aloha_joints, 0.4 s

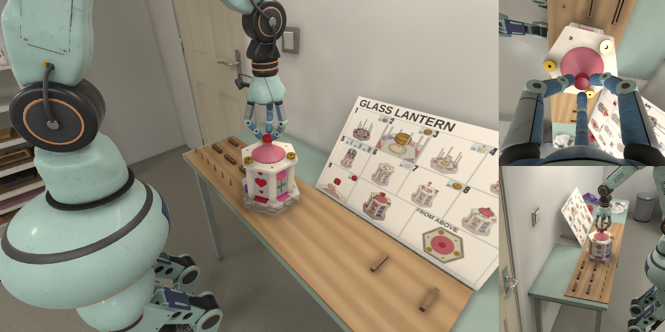R joints 15 11 122 3 40 3, 370 -99 225, 0 0 -100, 94 -33 0, 28, tips 0 -21 146, 19 11 146, -19 11 146. Torso joints 285. Base. Camera 28 -536 513, 44 69 -58, 81 -58 -7
[0.255, 0.193, 2.124, 0.047, 0.701, 0.046, 0.20, 0.000, -0.021, 0.146, 0.019, 0.011, 0.146, -0.019, 0.011, 0.146, 0.285, 0.000, 0.000, 0.000]

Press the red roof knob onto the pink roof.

[0.256, 0.180, 2.117, 0.046, 0.722, 0.047, 0.01, 0.000, -0.010, 0.145, 0.008, 0.005, 0.144, -0.009, 0.005, 0.144, 0.285, 0.000, 0.000, 0.000]
